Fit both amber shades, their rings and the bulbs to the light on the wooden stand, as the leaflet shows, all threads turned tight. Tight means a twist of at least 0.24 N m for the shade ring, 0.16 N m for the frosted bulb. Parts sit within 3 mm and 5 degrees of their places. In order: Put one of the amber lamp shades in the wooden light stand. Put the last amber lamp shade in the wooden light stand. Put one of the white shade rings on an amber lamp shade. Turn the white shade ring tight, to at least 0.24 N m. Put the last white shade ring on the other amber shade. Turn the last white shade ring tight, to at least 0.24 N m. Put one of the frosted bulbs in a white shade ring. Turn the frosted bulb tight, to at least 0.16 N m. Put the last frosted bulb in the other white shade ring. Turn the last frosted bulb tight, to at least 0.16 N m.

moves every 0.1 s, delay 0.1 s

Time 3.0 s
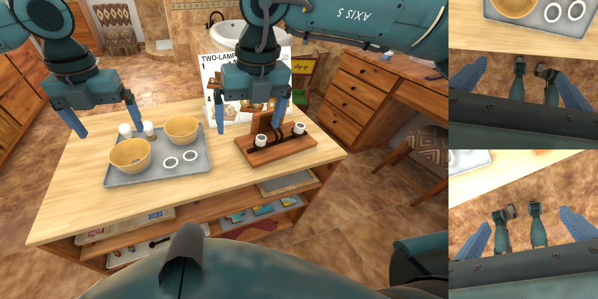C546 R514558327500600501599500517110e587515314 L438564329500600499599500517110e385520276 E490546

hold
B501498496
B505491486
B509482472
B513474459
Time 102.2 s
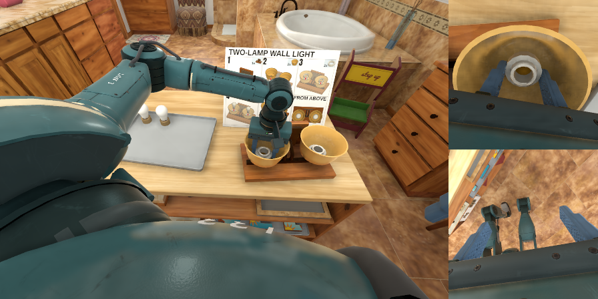C549 R584558266500600500580500440110e625517205 L532611345500600501403500523053e458541348 E538549

L500500499499510500500
hold
L499500499499503500500
hold
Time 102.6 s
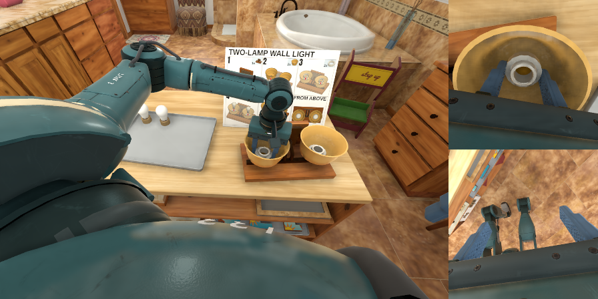C549 R584558266500600501580500440110e625517205 L532611345500600500405500532052e458541348 E538549

hold
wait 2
L500500499500507500500
L499500499500512500500
L499500499500510500500
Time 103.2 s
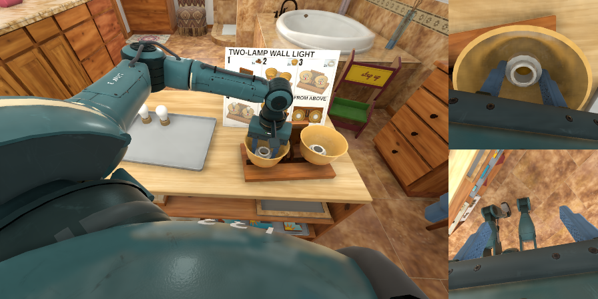C549 R584558266500600501580500440110e625517205 L532611345501600500407500538052e458541348 E538549

hold
hold
L499500499500502500510
L499500499500502500508
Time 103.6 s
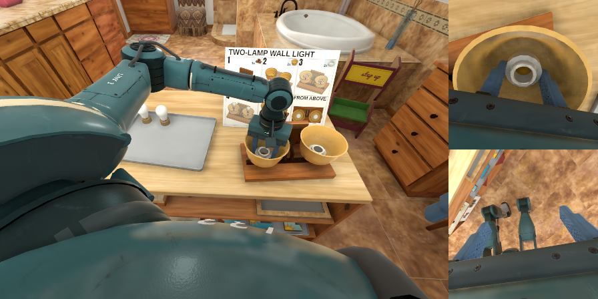C549 R584558266500600501580500440110e625517205 L532611345501600500409500542052e458541348 E538549

hold
hold
L501498500
L500489500500498500500
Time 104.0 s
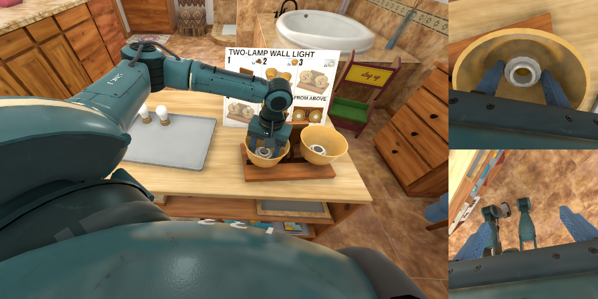C549 R584558266500600501580500440110e625517205 L532611344501600500410500543060e458541348 E538549

L500478500500495500500
L497468502500492500500
L492464504500490500500
L484466509500488501500
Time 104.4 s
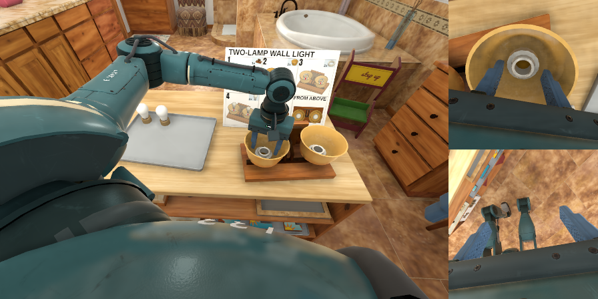C549 R584558266500600501580500440110e625517205 L531601345501600500407501536060e456537349 E538549

L476472513499488501503
L467482517499487500500
L459489521500485500500e460493493
L453497525500482500500
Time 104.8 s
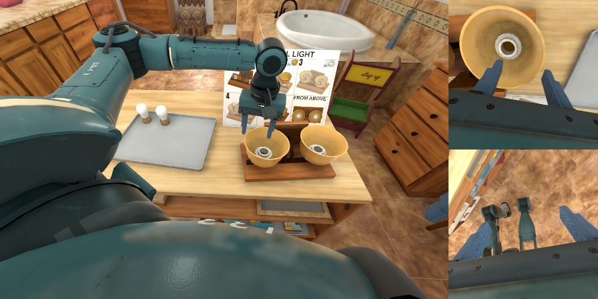C549 R584558266500600501580500440110e625517205 L520591351500600500402500518063e443533347 E538549

L449502527500480500500
L446506529500478501500
L446507529500478501500
L446508529499477500500
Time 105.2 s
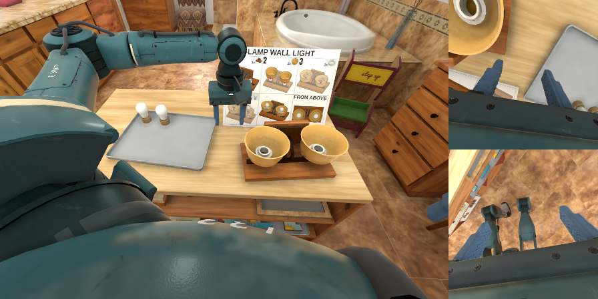C549 R584557266500600501580500440110e625517205 L499591362500600500401500488063e424533341 E538549

L446507529500477500503
L445507529500477500500
L445508529500477501500
L445508529500477501500
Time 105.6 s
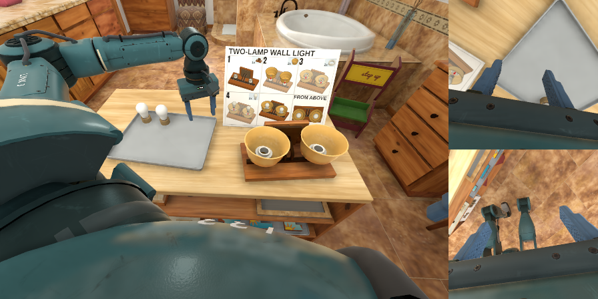C549 R584557266500600501580500440110e625517205 L476594374500600499410500457066e412535333 E538549

L446507529500477500500
L446507529500478500500
L446507529500478500500
L446508529500479500500
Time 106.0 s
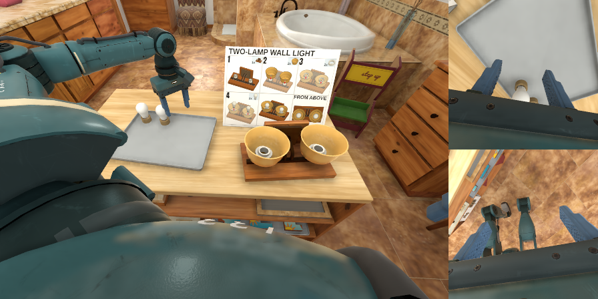C549 R584557266500600501580500440110e625517205 L453597386500600499429499430066e406535328 E538549

L446507528500480500500
L448507528500482501500
L451507527501484501500e505499506
L458506523501487500500e507499508
